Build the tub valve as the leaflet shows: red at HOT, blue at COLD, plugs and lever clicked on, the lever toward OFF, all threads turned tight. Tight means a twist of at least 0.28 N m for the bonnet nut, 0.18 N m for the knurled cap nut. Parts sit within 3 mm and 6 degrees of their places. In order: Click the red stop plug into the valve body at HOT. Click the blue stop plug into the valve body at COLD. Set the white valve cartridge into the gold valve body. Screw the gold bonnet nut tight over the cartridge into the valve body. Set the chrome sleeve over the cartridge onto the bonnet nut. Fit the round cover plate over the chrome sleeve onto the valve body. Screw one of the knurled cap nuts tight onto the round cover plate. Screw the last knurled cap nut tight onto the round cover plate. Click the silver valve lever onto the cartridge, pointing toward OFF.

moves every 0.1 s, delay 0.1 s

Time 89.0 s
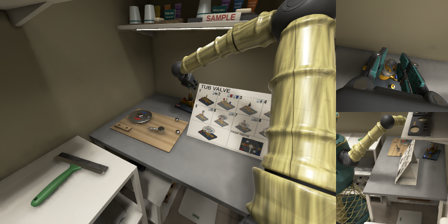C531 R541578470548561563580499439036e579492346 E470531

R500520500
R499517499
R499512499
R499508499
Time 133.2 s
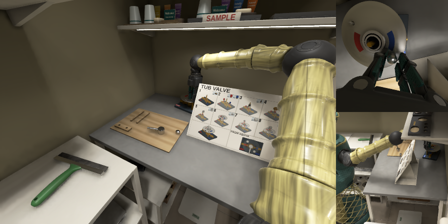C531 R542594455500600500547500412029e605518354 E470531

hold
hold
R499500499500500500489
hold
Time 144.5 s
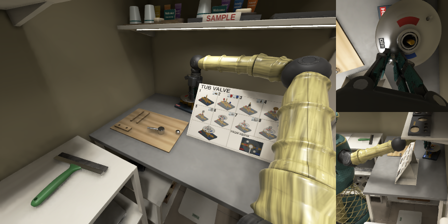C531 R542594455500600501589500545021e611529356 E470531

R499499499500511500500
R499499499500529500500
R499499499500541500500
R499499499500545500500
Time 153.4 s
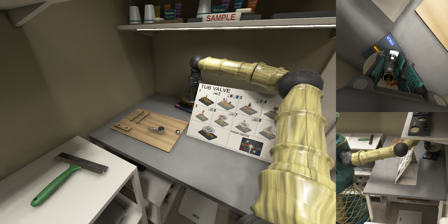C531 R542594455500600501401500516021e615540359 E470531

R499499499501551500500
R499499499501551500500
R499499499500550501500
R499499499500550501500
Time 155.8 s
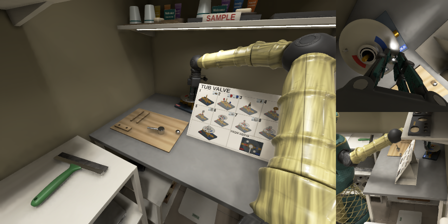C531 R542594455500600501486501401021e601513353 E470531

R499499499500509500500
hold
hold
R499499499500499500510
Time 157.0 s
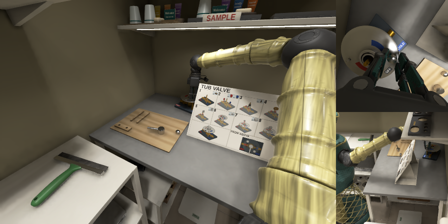C531 R542593455500600501473501404028e600512352 E470531

R500500500500451500500
R500500500500450500500
R500500499500450500500
R499499499500449499500
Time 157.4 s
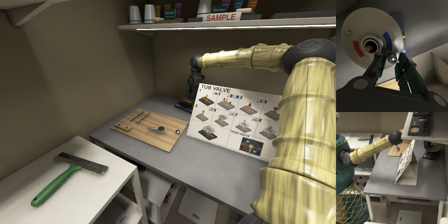C531 R542593455500600501541501409028e605518354 E470531

R499499500500449500500
R500499499500450500500
R500500499500450500500
R499499499500450500500
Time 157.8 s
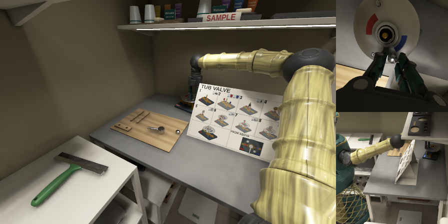C531 R542593455500600501593500464028e609524355 E470531

R499499500500450500500
R500500499500450500500
R500500499500450499500
R499500499500450499500
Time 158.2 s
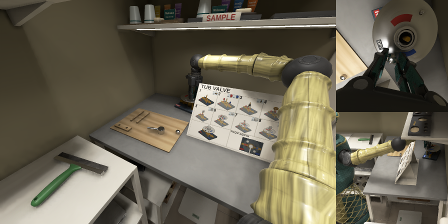C531 R542593455500600501592500539028e611529356 E470531

R498500500500449500500
R499500500500449500500
R500500499500450500500
R499501499500452500500
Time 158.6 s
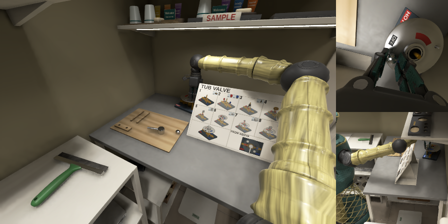C531 R542593455500600501539499592028e613533357 E470531

R499501500500465500500
R499501500500480500500
R500501499500491499500
hold
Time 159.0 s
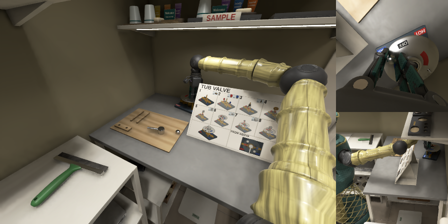C531 R542594455500600501486499599028e614536358 E470531

R499499499500500500500
R499499499500500500485
hold
hold
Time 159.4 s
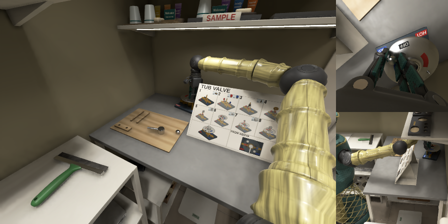C531 R542594455500600501484499599027e614536358 E470531

hold
R499499500500504500500
R499499500500520500500
R499499500500536500500
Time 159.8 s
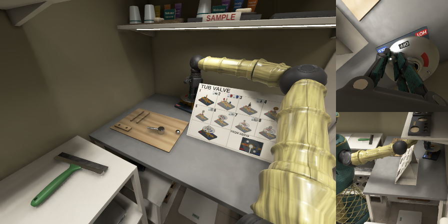C531 R542594455500600501486499599022e613536358 E470531

R499499500500544501500
R499499500500545501500
R499499499500545500500
R499499499501545500500
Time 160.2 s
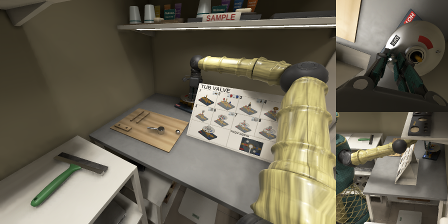C531 R542594455500600500545500589022e612533357 E470531

R499500499500541500500
R499500499498535500500
R499500499499528500500
R499500499501523500500
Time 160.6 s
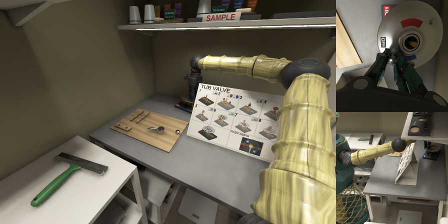C531 R542594455500600500588500548021e611530357 E470531

R499500499501518500500
R499500499500514500500
hold
R499499499500504500500
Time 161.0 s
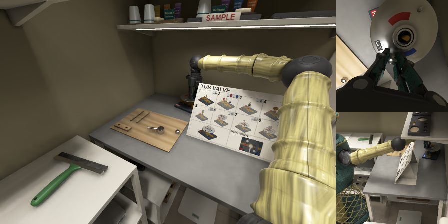C531 R542594455500600501597499523021e611529356 E470531

hold
hold
R499499500500501500510
R499499500500501500507
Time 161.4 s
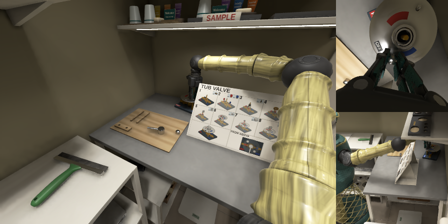C531 R542594455500600501598499521021e611528356 E470531

hold
hold
hold
R499496499
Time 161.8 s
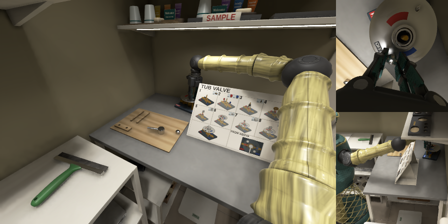C531 R542594455500600501598500520029e611528356 E470531

R499491499
R497486498500499500500
R493484496500497500500
R485486492500493500500
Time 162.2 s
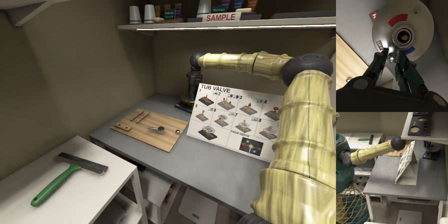C531 R541590455500600501598500521029e610527356 E470531

R476491487500489500500
R469499483500485500500
R464506479500482500518
R462512475499479500500
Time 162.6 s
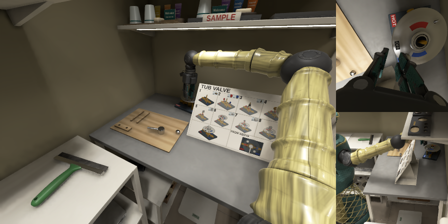C531 R530588449500600501592499539029e608525356 E470531

R463515471499477500500
R466516468500477500500
R471516465500477500500
R478517462500476500500
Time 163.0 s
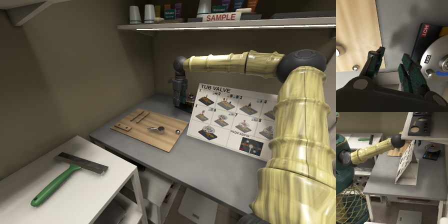C531 R514595436501600501573499568047e605525358 E470531

R483517458499476501500
R490516456499477501500
R496517454500477500500
R500516453499477500500
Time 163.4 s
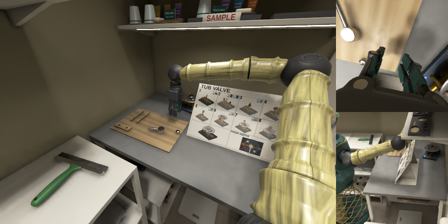C531 R508603417500600501544499590047e610527356 E470531

R503515455499479500500
R506514459499482500500
R507512464499484500500
R505508473499488500500
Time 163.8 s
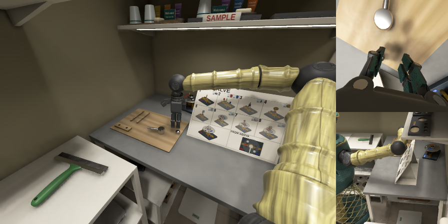C531 R510609398500600501515499599047e619533353 E470531

R503505483499493500500
R502502492499497500500
hold
hold
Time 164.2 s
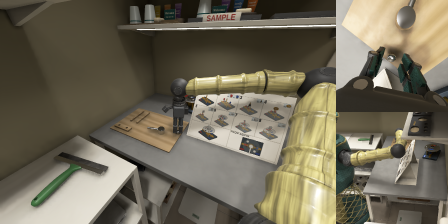C531 R511611392500600501505499600047e623537351 E470531

hold
R499504499
R500508499
R500509500
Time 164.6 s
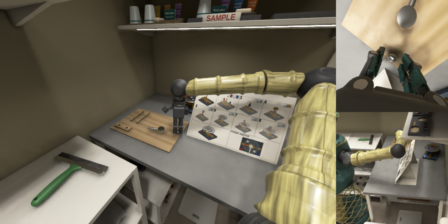C531 R511612392500600500505500600047e623537351 E470531

R500508500
hold
hold
R499499500500500500471
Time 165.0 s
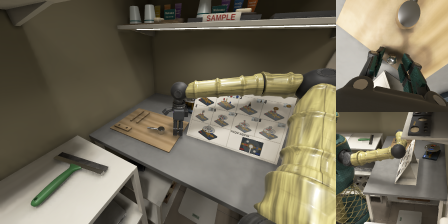C531 R511615392500600500505500600047e623538351 E470531

hold
hold
R500500499
hold
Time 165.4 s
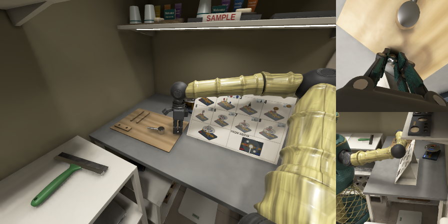C531 R511615392500600500505500600023e623538351 E470531

hold
R500500500500500500493
R500500500500500500504
hold
hold
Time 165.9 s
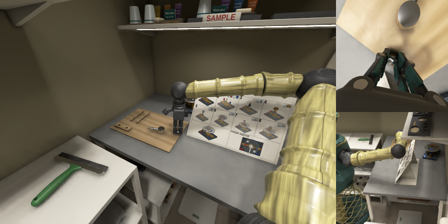C531 R511615392500600500505500600023e623538351 E470531

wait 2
R499495500
R499490500
R499484503
R498480508500498500500
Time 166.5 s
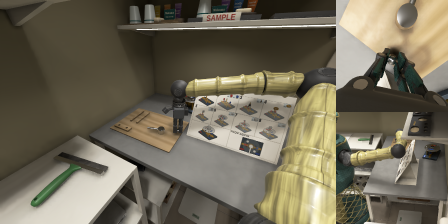C531 R511612392500600500505500600023e623537351 E470531

R495478517500496500500
R493479528500494500500
R492483537500492500500
R492487544500490500500
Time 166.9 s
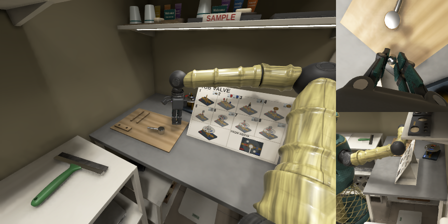C531 R509603402500600500498500600023e619533352 E470531

R494490548501489500500
R495491549501488500500
R498491549501488500500
R501491550501488500500
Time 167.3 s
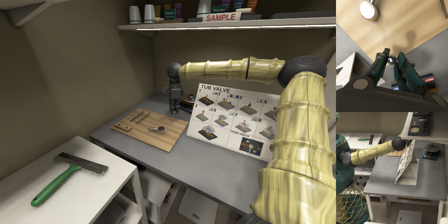C531 R506599423500600499481501598023e609529358 E470531

R505491549501488500500
R510491549501488500500
R515491547501488500500
R519490546502488499500
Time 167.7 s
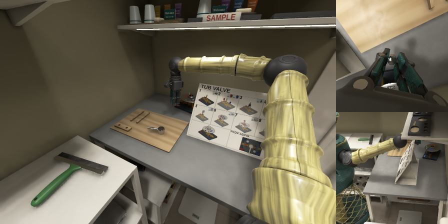C531 R510595445499600499463501593023e600529363 E470531

R522490544502488499500
R526491542501488500500
R530492540501488500500
R533492538501488499500
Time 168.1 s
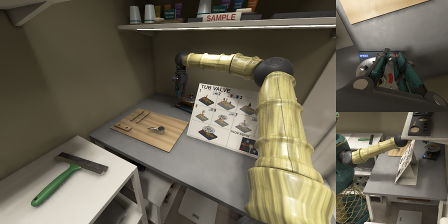C531 R520591464499600499446500584023e593532368 E470531

R533492536501489499500
R532494534501490499500
R529498528501491499500
R523500521501493499500
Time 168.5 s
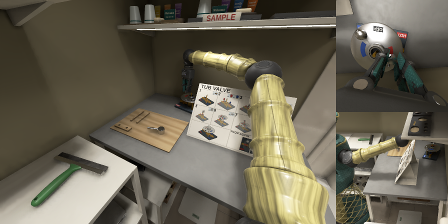C531 R534588480500600500433500574023e588535372 E470531

R514501512501496499500
R507502505
hold
R501500500
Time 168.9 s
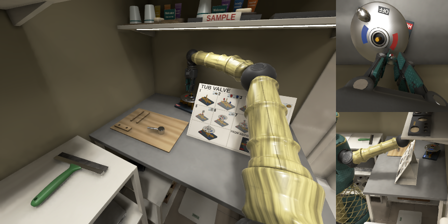C531 R540589485500600500429500571023e585537373 E470531

hold
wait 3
R499500499
R499501499
R499504499500499501500
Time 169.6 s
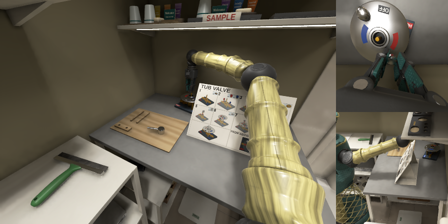C531 R540590485500600500429500571023e586537373 E470531

R499506500
R500507500
R499507499
R499506499
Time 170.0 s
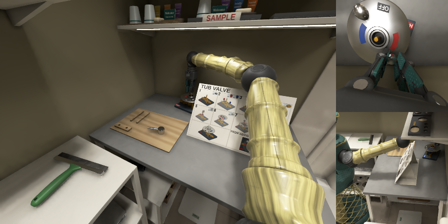C531 R540593485499600500429499570023e586539374 E470531

R499503499
hold
hold
R499501500500522500500
R499499500500543500500
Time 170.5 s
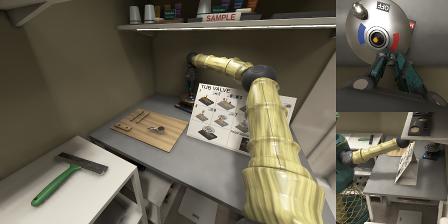C531 R540593485500600501429499570023e587539374 E470531

R499499500500549500500
R499499500500550500500
R499499499500550500500
R499499499500550500500
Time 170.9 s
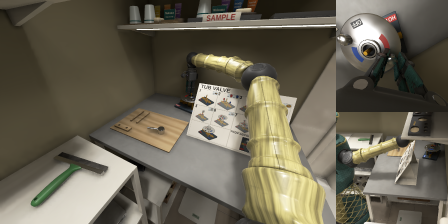C531 R539593485500600501491499600023e586537373 E470531

R499499499500550500500
R499499499500550500500
R499499499499551500500e493491499
R499499499500552500500
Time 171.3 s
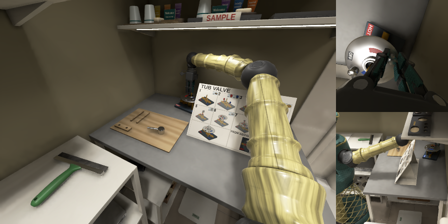C531 R540593485500600501563499578023e584535373 E470531

R499499499500552500500
R499499499500552500500
R499499499500542500500
R499499499500526500500
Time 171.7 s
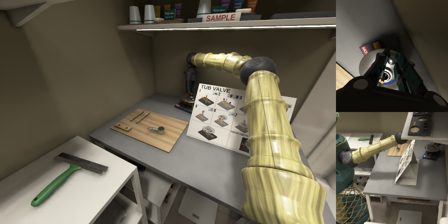C531 R540594485500600501600500509023e582531372 E470531

R499499499500513500500
hold
R499499499500501500500
hold
